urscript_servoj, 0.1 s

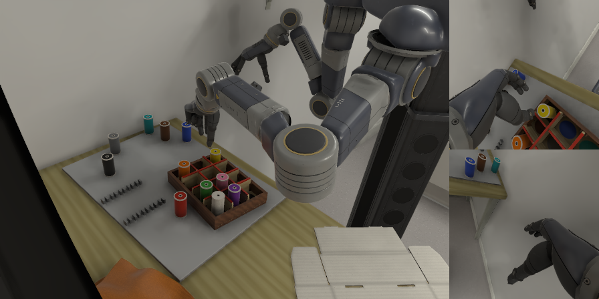R joints 95 9 -55 137 31 -108 -20, 324 -315 112, 0 0 -100, 100 0 0, 96, tips 15 -12 123, 21 106 124, 4 106 125, -13 107 122, -28 104 102. L joints 46 78 -93 102 88 -54 -18, 444 65 107, 1 0 -100, -33 94 0, 41, tips 15 -19 124, 24 -74 125, 6 -74 125, -9 -40 61, -22 -40 55. Torso joints 571. Base. Camera 384 872 627, 1 -82 -57, -100 -5 5
servoj([1.6609, 0.1559, -0.9529, 2.3850, 0.5420, -1.8788, -0.3519]) # right
rq_move(0) # right
set_thumb([0.015, -0.012, 0.123]) # right
set_index([0.021, 0.106, 0.124]) # right
set_middle([0.004, 0.106, 0.125]) # right
set_ring([-0.013, 0.107, 0.122]) # right
set_little([-0.028, 0.104, 0.102]) # right
servoj([0.8096, 1.3663, -1.6204, 1.7880, 1.5371, -0.9432, -0.3140]) # left
rq_move(147) # left
set_thumb([0.015, -0.019, 0.124]) # left
set_index([0.024, -0.074, 0.125]) # left
set_middle([0.006, -0.074, 0.125]) # left
set_ring([-0.009, -0.040, 0.061]) # left
set_little([-0.022, -0.040, 0.055]) # left
set_torso([0.571])
set_base([0.000, 0.000, 0.0000])

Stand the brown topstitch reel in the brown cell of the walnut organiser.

servoj([1.6650, 0.1472, -0.9546, 2.3843, 0.5368, -1.8768, -0.3612]) # right
servoj([0.6450, 1.3823, -1.5887, 1.6273, 1.5400, -0.9347, -0.2820]) # left
set_index([0.024, -0.075, 0.125]) # left
set_middle([0.006, -0.075, 0.125]) # left
set_ring([-0.010, -0.042, 0.065]) # left
set_little([-0.021, -0.039, 0.059]) # left
set_torso([0.572])
set_base([0.000, 0.000, 0.0003])
